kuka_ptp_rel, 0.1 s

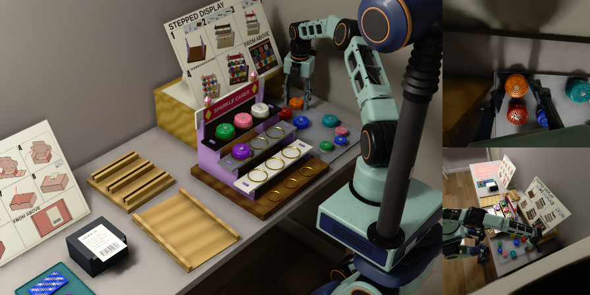R joints 41 65 17 55 -18 62 -134, 584 -361 29, 0 -1 -100, -94 -33 0, 61. Torso joints 346. Base. Camera -510 1113 1206, 56 -56 -61, -71 -70 -1

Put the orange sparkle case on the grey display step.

PTP_REL {A1 -0.01, A2 0.07, A3 0.00, A4 -0.09, A5 0.00, A6 0.08, A7 -0.02}
GRIP(50.5)
